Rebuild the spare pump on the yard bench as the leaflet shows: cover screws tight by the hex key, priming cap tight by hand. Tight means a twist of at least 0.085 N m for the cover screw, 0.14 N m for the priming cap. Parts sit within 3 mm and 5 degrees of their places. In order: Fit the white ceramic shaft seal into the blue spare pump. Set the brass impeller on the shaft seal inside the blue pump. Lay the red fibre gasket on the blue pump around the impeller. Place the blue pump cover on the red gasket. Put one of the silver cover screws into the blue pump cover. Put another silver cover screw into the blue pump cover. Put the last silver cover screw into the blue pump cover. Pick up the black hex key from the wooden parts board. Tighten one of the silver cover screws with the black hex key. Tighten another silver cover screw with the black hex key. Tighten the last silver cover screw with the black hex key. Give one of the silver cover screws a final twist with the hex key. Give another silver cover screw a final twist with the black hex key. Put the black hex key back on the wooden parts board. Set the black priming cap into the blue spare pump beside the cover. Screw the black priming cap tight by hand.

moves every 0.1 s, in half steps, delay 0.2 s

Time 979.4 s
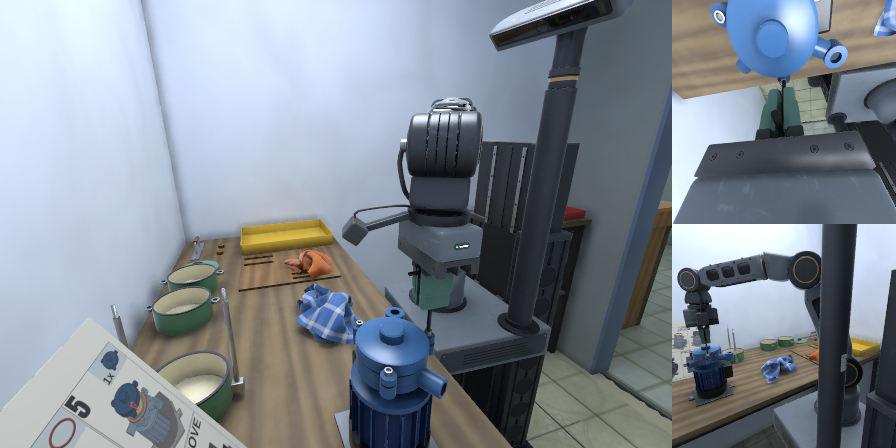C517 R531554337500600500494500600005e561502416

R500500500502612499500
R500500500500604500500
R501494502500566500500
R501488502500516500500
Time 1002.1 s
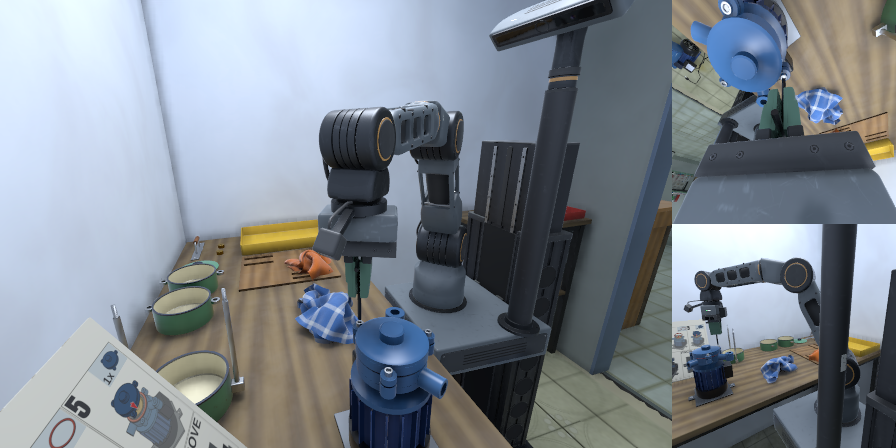C517 R508552343500600499400500501005e553504414

R500500500500398500500
R500500500500398500500
R500500500500396500500
R500500500500396500500
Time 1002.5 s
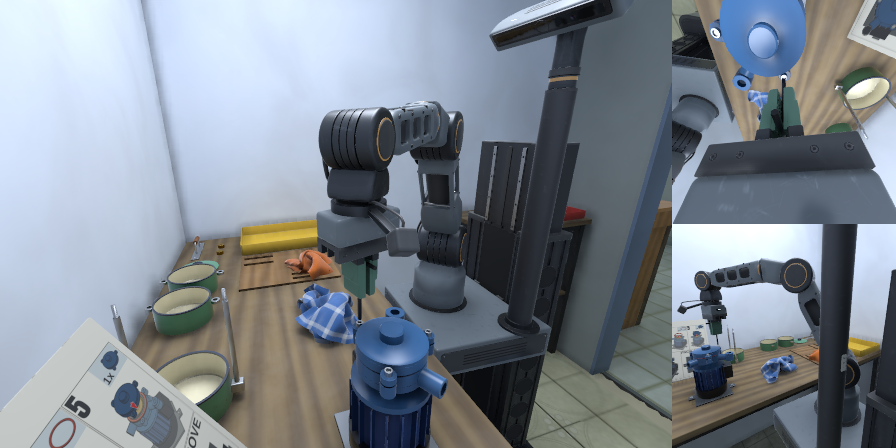C517 R508552343500600500434500425005e553504414

R500500500500398500500
R500500500500404500500
R500500500500440500500
hold
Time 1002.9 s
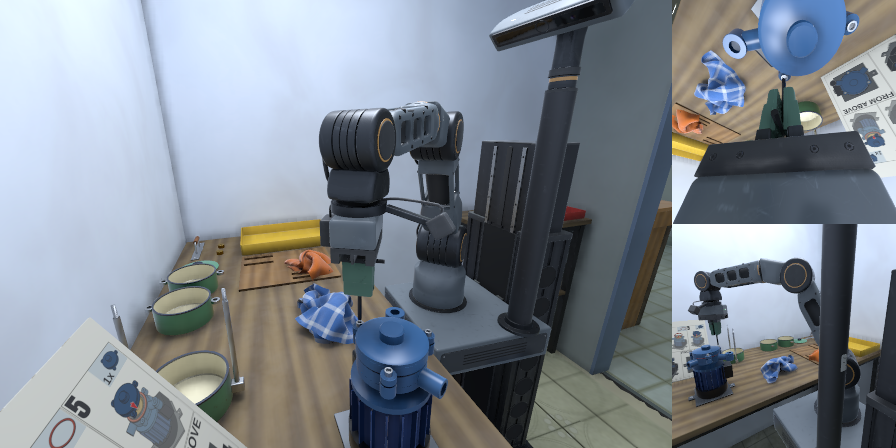C517 R508552343500600500495500400005e553504414

hold
R500498500499500498500
hold
R500500500500500500500
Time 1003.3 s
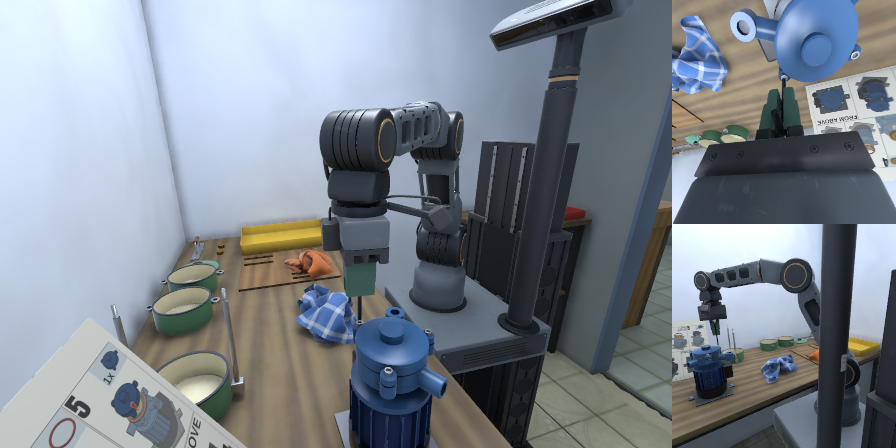C517 R508552343500600500512500401005e553504414

hold
R502502499
R502504499
R502510499
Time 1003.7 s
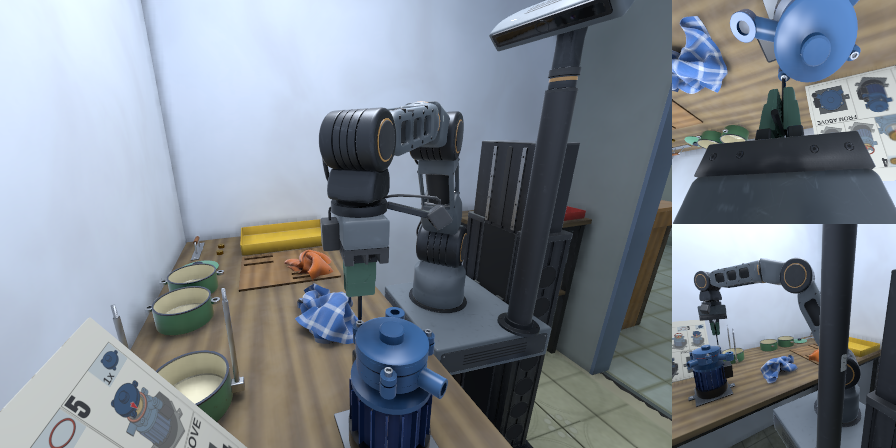C517 R508552343500600500512500401005e553504413

R502512499
R500508500
hold
R500508500500500500500
